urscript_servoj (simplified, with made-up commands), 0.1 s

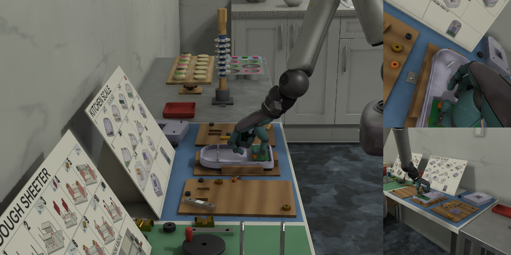R joints -10 30 24 128 -112 29 132, 434 181 38, 0 0 -100, 100 3 0, 10, tips 17 30 103, 17 66 107, 7 43 74, -10 40 66, -22 39 60. Torso joints 638. Base. Camera 60 1636 641, 33 -89 -33, -94 -34 -2
servoj([-0.1721, 0.5241, 0.4265, 2.2338, -1.9571, 0.5117, 2.3055])
rq_move(230)
set_thumb([0.017, 0.030, 0.103])
set_index([0.017, 0.066, 0.107])
set_middle([0.007, 0.043, 0.074])
set_ring([-0.010, 0.040, 0.066])
set_little([-0.022, 0.039, 0.060])
set_torso([0.638])
set_base([0.000, 0.000, 0.0000])

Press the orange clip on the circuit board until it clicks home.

servoj([-0.1665, 0.5814, 0.4316, 2.2318, -2.0403, 0.5489, 2.3794])
rq_move(225)
set_thumb([0.018, 0.028, 0.107])
set_middle([0.007, 0.044, 0.074])
set_little([-0.021, 0.039, 0.059])
set_torso([0.637])
set_base([0.000, 0.000, -0.0001])
